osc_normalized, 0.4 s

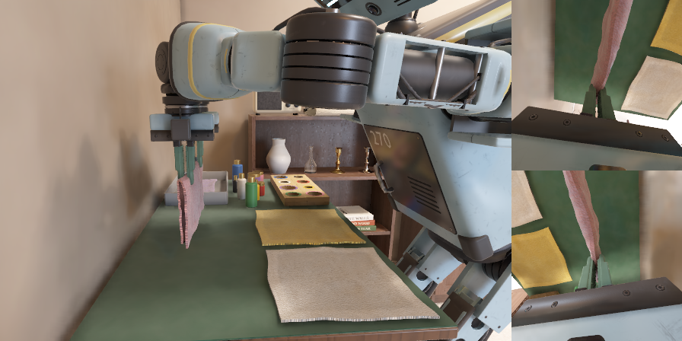R 567 -67 196, 0 0 -100, 100 -1 0, 6. L 572 108 197, 0 0 -100, -100 0 0, 5. Base. Camera 494 716 338, -9 -97 -21, -100 9 0

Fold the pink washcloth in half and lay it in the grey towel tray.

[0.000, -0.009, 0.000, 0.000, 0.000, 0.000, 0.87, 0.003, -0.006, 0.000, 0.000, 0.000, 0.000, 0.87, 0.000, 0.000, 0.000]
